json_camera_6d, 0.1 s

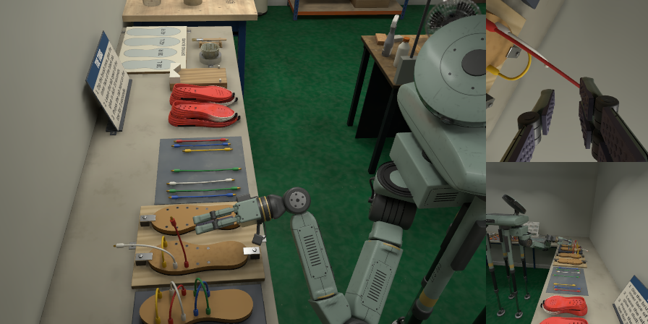R -102 160 1093, -97 25 -4, -4 -29 -96, 26. Base. Camera 1027, 3 -75 -66
{"arm": {"position": [-0.102, 0.160, 1.093], "rotation": [0.248, 0.926, -0.286, -0.038, -0.286, -0.957], "gripper": 0.026}, "base": [0.000, 0.000, 0.000]}

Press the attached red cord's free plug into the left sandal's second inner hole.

{"arm": {"position": [-0.106, 0.148, 1.083], "rotation": [0.195, 0.974, 0.118, 0.123, 0.095, -0.988], "gripper": 0.026}, "base": [0.000, 0.000, 0.000]}
